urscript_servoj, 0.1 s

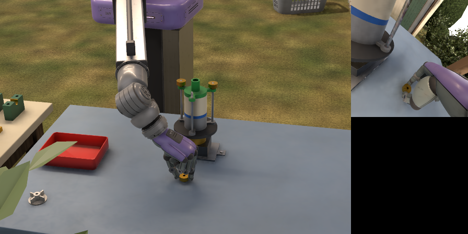R joints -24 76 284 39 -67 -82, 704 418 819, -1 1 -100, -6 100 1, 2, tips 15 32 122, 15 67 123, 7 32 70, -8 29 64, -17 31 56. Torso joints 702. Base. Camera 1735 777 1561, -83 -30 -47, -33 94 -2
servoj([-0.4229, 1.3295, 0.284, 0.6733, -1.1682, -1.4245])
rq_move(249)
set_thumb([0.015, 0.032, 0.122])
set_index([0.015, 0.067, 0.123])
set_middle([0.007, 0.032, 0.070])
set_ring([-0.008, 0.029, 0.064])
set_little([-0.017, 0.031, 0.056])
set_torso([0.702])
set_base([0.000, 0.000, 0.0000])

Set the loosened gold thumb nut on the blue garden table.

rq_move(248)
set_thumb([0.016, 0.031, 0.122])
set_middle([0.007, 0.032, 0.069])
set_ring([-0.009, 0.029, 0.064])
set_little([-0.017, 0.031, 0.055])
set_base([0.000, 0.000, 0.0001])
